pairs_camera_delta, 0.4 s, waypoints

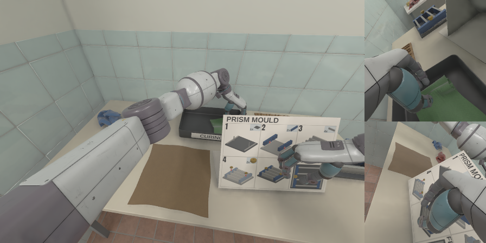R 363 173 456, -1 77 64, -85 -34 40, 24, tips 22 36 153, 30 80 154, 6 81 154. L 287 -17 815, 0 77 64, -99 -9 11, 26, tips 21 -35 153, 29 -81 154, 6 -81 154. Base. Head 6 40. Camera 588, 0 -77 -64

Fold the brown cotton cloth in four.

R: position x=+0 y=+0 z=+0 grip=-1 thumb thumb_x=+0 thumb_y=+0 thumb_z=+0 middle middle_x=+0 middle_y=+0 middle_z=+0 | L: position x=-29 y=-36 z=-35 rotation rx=+1.8 ry=-1.6 rz=-1.5 grip=-1 thumb thumb_x=+0 thumb_y=+0 thumb_z=+0 index index_x=+0 index_y=+0 index_z=+0 middle middle_x=+0 middle_y=+0 middle_z=+0 | base forward=+0 left=+0 turn_left=+0.0
